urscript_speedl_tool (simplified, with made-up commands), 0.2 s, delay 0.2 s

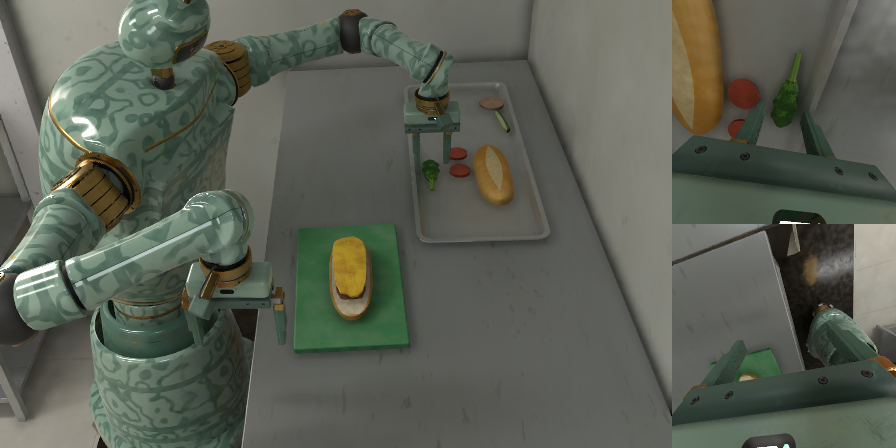R -186 816 807, 0 100 0, -100 0 6, 110. L 148 914 1400, 1 100 0, -100 1 4, 49. Base. Camera 1774, -4 61 79, 100 6 0

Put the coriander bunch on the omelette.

right: speedl(in_tool([0.000, 0.000, 0.000, 0.00, 0.00, 0.00]), a=5)
right: rq_move(0)
left: speedl(in_tool([0.001, -0.010, 0.021, 0.00, 0.00, -0.02]), a=5)
left: rq_move(202)
set_base([0.000, 0.000, 0.00])
